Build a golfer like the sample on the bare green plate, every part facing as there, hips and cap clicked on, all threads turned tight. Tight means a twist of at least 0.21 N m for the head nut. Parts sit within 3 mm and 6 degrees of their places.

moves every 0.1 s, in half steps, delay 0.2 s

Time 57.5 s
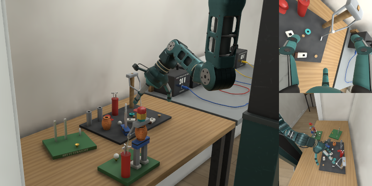C519 R511619586484578560574469560148t500416653i573542653m427542653e559575502

hold
R498500496499502502500t500506500i495497500m505497500
R494500488496504502500t500512500i490494500m510494500
R492500477491510506500t500511500i490494500m510494500
R493500471487516508500t500508500i491495500m509495500
R497500466483520510500t500506500i491495500m509495500
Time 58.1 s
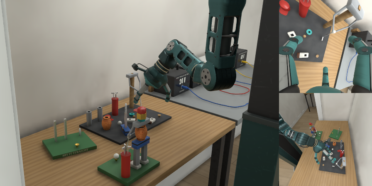C519 R510619585484579559575471559133t500425653i565537653m435537653e559575502

R498500464482524512500t500505500i491495500m509495500
R498500464481528513500t500506500i491495500m509495500
R497500466479530512500t500507500i491495500m509495500
R496500471480528511500t500508500i490494500m510494500
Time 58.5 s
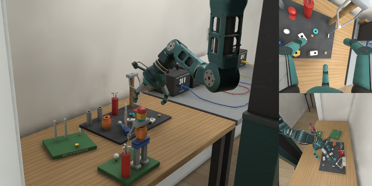C519 R510620577486585551586485549111t500433653i554531653m446531653e561574498

R494502474479528510500t500508500i490494500m510494500
R492502480479530510500t500508500i490494500m510494500
R489502485480530508500t500508500i490494500m510494500
R486504488483530507500t500508500i489494500m511494500
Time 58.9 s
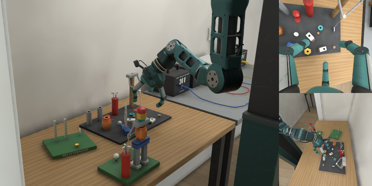C519 R509620571489591540595498530086t500443653i542524653m458524653e563574495

R485504490481532506500t500510500i489494500m511494500
R485504494481532506500t500512500i495497500m505497500
R481504499482532505500t500512500i495497500m505497500
R479506502483532503500t500512500
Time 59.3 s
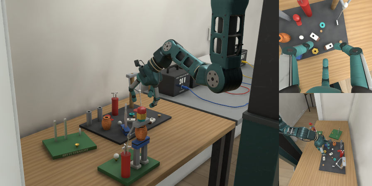C519 R506621568492595529600506508059t500455653i530517653m470517653e563574497

R477508506482532502500t500511497i483490494m517490494
R474508509482532502500t500503499i499500499m501500499
R472510512482532502500t500501500
R472512515483532500500i507504502m493504502
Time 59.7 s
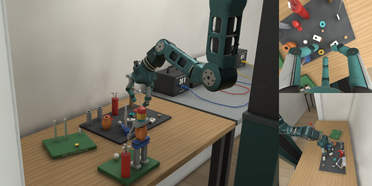C519 R501622569496598517598507483034t500470651i520511651m480511651e560574501

R471514517484530499500
R474514516487528498500
R477516516488524499500
R482518512491518499500
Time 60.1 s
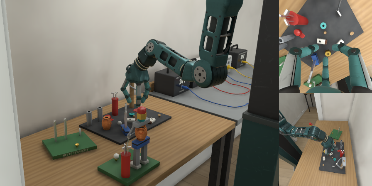C519 R495625571499600506592503461044t500469652i526515652m474515652e554574509

R488520506496512499500
R495518504498506499500
R499514502
R500508500
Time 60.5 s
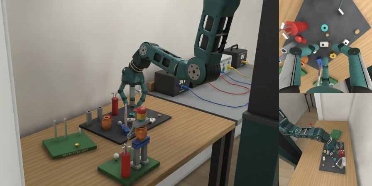C519 R492629573500600500586500450044t500469652i526515652m474515652e550573514

R500504500
hold
hold
hold
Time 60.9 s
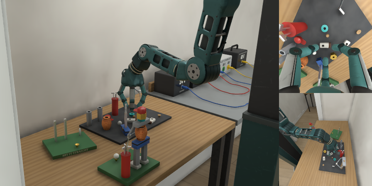C519 R492631574500600500586500450044t500469652i526515652m474515652e550573514

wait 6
R500512500500502500500
R501526498
R501540498499502502500
R500550500
R499546502
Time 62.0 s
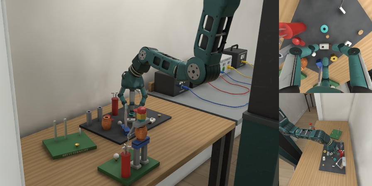C519 R492634574500600500586500449044t500469652i526515652m474515652e550573514

R500536500t500502500i498499500m502499500
R500524500t500504500i496498500m504498500
R500514500t500504500
R500506500t500504500i496498500m504498500
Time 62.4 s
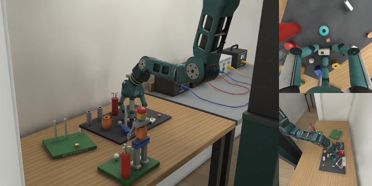C519 R492643574500600499586500448042t500471652i525515652m475515652e549573515

Rt500504500i496498500m504498500
Rt500504500
Rt500501499i498499499m502499499
Rt500503498i494496497m506496497
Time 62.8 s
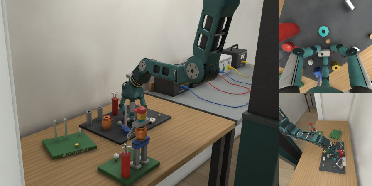C519 R492644574500600500586500448033t500476652i522513652m479512652e549573515

Rt500506497i490494495m510494495
hold
R500498500
R500490500
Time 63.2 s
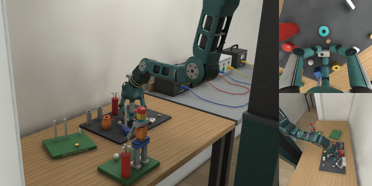C519 R492644574500600500586500449028t500478651i518510650m480512652e549573515

R500480500
R500476500
R500478500
R500486500
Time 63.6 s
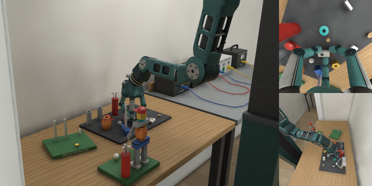C519 R492642574499600500586500448027t500479651i517510650m479512652e549573515

hold
hold
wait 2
R500486500503500502500
R498468499509498504500
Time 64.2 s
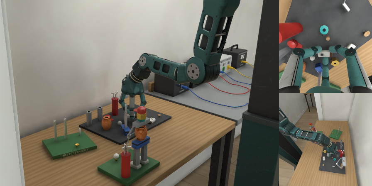C519 R492639574499600500586500449027t500479651i517510650m479512652e550573514

R499446494517492507500
R494430491527482507500
R487418484539466500500
R479414478546452493500
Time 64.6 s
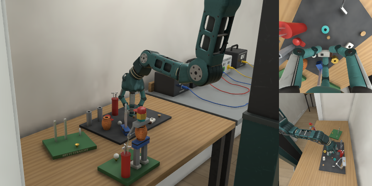C519 R492633574496600506587506451027t500479651i517510650m479512652e552574511

R476424476549444485500
R474438474548442480500
R474450474546442476500
R473456476547442474500
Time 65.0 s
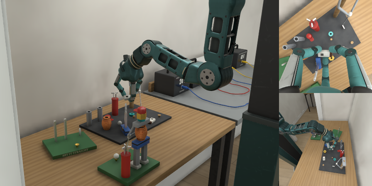C519 R488616570493593536598513484027t500479651i517510650m479512652e558575504

R473462476546442473500
R474464474547442472500
R474468474547444472500
R472472473547444472500
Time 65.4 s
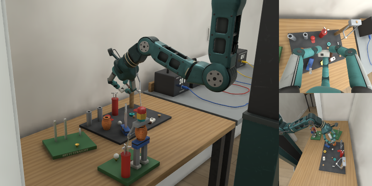C519 R482606566488577562596492527027t500479651i517510650m479512652e561574502

R471474475545444470500
R473476476546444469500
R473478476546444469500
R471480475546446469500
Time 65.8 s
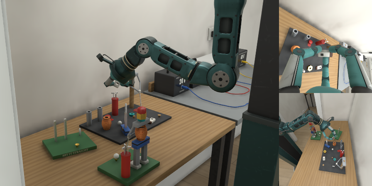C519 R476599560474557578573459555027t500479651i517510650m479512652e564574501

R471480475548446470500
R469482474548446470500
R469482474546446469500
R468482475547446467500
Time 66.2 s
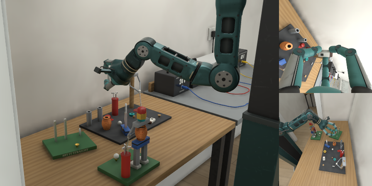C519 R469594555452538579536426557027t500479651i517510650m479512652e565574502

R467484474547446467500
R467484474547446467500
R465484473547446467500
R465486473546446466500
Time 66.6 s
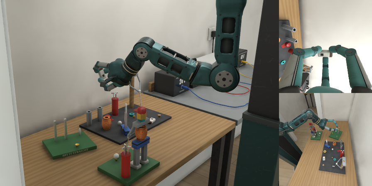C519 R462590549430526567498406534027t500479651i517510650m479512652e564574502

R463488472547446464500
R463488472547446464500
R462488471545446463500
R461488473544446462500
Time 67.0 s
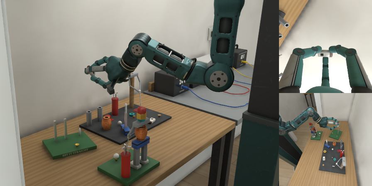C519 R454587543414526544468406493027t500479651i517510650m479512652e560575503

R459490471544446462500
R460492470542446461500
R460492470540448460500
R459492471540448457500
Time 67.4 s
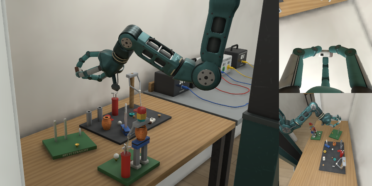C519 R446585536411540520456426450027t500479651i517510650m479512652e549574505

R457494470539446454500
R458496469536448452500
R460498470531450448500
R461500473529452445500
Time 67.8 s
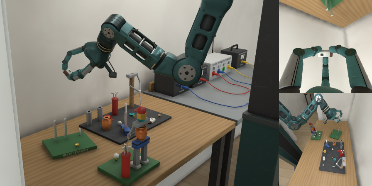C519 R437584530423564502464459416027t500479651i517510650m479512652e533571507

R464502475523454443500
R467504477518460442500
R475504483512470448500
R482504487509478455500
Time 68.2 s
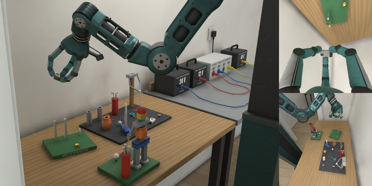C519 R430585524454589496486488402027t500479651i517510650m479512652e513561506

R490504493505486465500
R495504497503492475500
R498506499500496486500
R498506499500498493500
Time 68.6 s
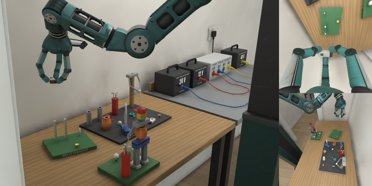C519 R427586521488599497501497400027t500479651i517510650m479512652e497548504

hold
hold
hold
R502504501
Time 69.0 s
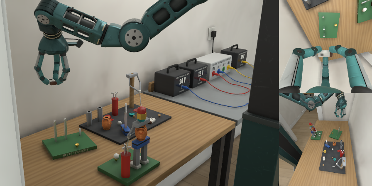C519 R426587521495600497503497400027t500479651i517510650m479512652e494545504

R502514501e500514500
R500528500e500530500
R500542500e500542500
R498552499e500544500
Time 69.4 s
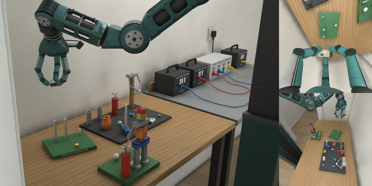C519 R427589521495600497503497400027t500479651i517510650m479512652e494546504

R500552500e502544501
R500544500e500542500
R500538500e500542500
R500542500e500542500
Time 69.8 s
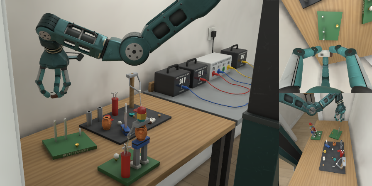C519 R426600521495600497503497400027t500479651i517510650m479512652e494555504

R500542500e500542500
R500540500e500542500
R500540500e500542500
R500540500e500542500
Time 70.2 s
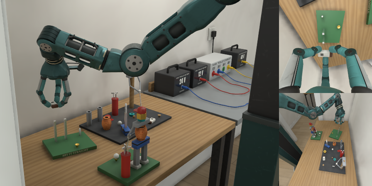C519 R426609521495600497503497400027t500479651i517510650m479512652e494564504

R502536501e500540500
R502524501e497534500
hold
hold
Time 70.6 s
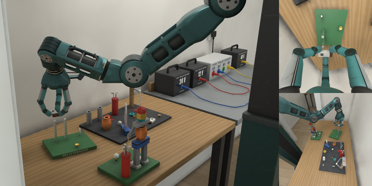C519 R427617521495600497503497400027t500479651i517510650m479512652e494573504

hold
hold
hold
R501512498500502500500
R503522500502502501500
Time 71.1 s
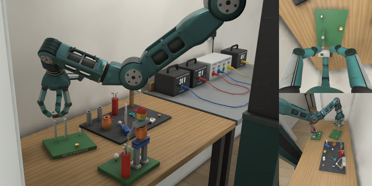C519 R427617521495600497503497400027t500479651i517510650m479512652e494575504

R503526500502502501500
R503524500
R503520500
R500514500
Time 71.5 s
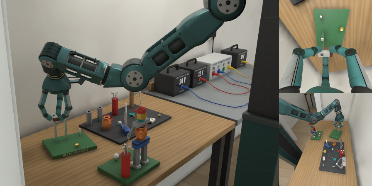C519 R427621521495600498502498400027t500479651i517510650m479512652e495576504

hold
hold
hold
hold
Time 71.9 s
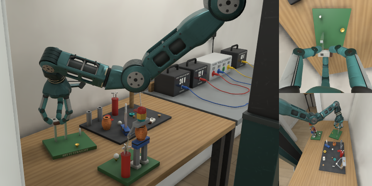C519 R427624521495600498502498400027t500479651i517510650m479512652e496577504

hold
R500512500
R500526500
R500544500
R500554500
R500558500
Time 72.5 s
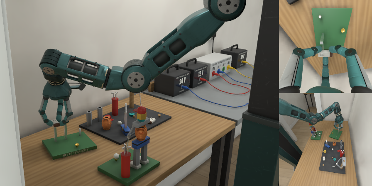C519 R427626521495600498502498400027t500479651i517510650m479512652e496577504

R500552500
R500540500
R502530501
R500518500t500501499i498499499m506496497
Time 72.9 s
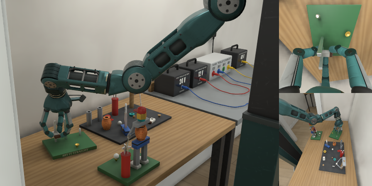C519 R427638521495600498502498400027t500479651i517510650m479512652e496578504

R500512500t500495501i504502501m500500499
Rt500491502i508505502m495503500
Rt500491502i509505502m495503501
Rt500493502i507504502
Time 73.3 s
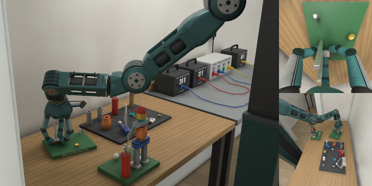C519 R427643521495600498502498400029t500478651i518510650m478512652e496577504

hold
hold
Rt500498500
hold
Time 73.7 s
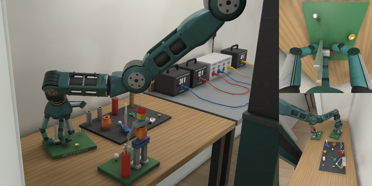C519 R427642521494600498502498400045t500468653i526515652m474515653e496577504

Rt500499500
hold
Rt500502500
hold
R500492500e500492500
R500476500i502501501e500474500
R500458500i501500500e500460500
R500448500i499500500e500454500
R500446500e500454500
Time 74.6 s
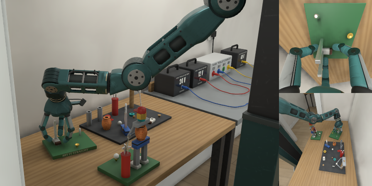C519 R427639521495600498502498400045t500469653i527516653m474515653e496575504

R500454500e498454499
R500468500e498458499
hold
hold
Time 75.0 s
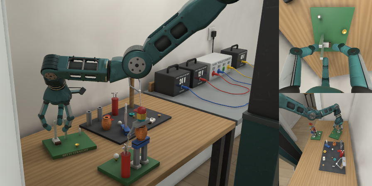C519 R427629520494600498502498400044t500469653i527515653m474515653e496566504

hold
hold
hold
R502484501
R500468500
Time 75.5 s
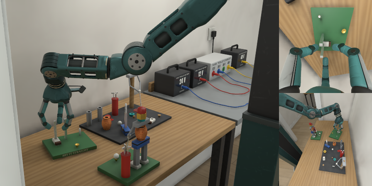C519 R427628520495600498502498400044t500469653i527515653m474515653e496563504

R500450500
R500436500t500503500i497498500m503498500
R500436500t500508497i490494496m510494496
R502442501t500503500i498499500m502499500
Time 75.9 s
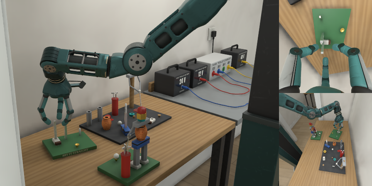C519 R427622521494600498502498400044t500469653i527515653m474515653e497563504

R505456503
R510470507501502498500t500498501
R529480518500506497500
R549484532500510497500
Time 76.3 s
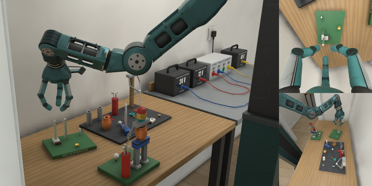C519 R427610521494600498502498400035t500474652i522513652m478513652e496563504

R570490544498512499500
R583492553500514500500
R590496556501516498500
R592500557501518498500
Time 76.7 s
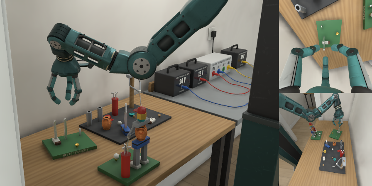C519 R437606527495600498495498400038t500473652i524514653m476514653e502568507

R592504557503514500500
R592506557503512502500
R593506555503512502500
R592508557503514500500
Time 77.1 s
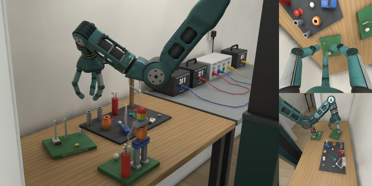C519 R456606539495600500484499401038t500473652i524514653m476514653e515577511

R592512557502516497500
R589516557501518496500
R588520556497520493500
R588524556496522492500
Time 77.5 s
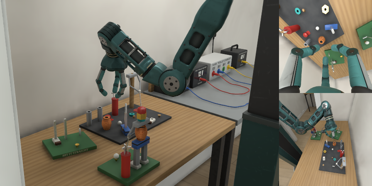C519 R476608551494600502474500403038t500473652i524514653m476514653e529584514

R589528555496522492500
R587532553498518496500
R581540549500516497500
R572548543502514497500
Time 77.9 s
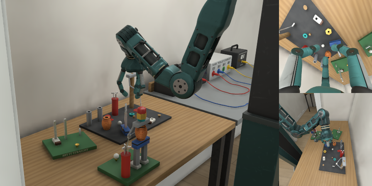C519 R495613562498600499460499409038t500473652i524514653m476514653e538586516

R555552533502510497500
R537552524501506498500
R520544514
R508534506502502501500
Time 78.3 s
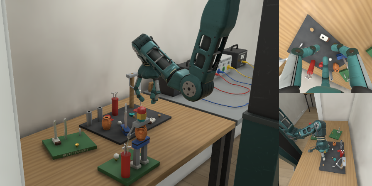C519 R510622572500600499451499413038t500473652i524514653m476514653e547588515

R503522502
R500514500
hold
hold
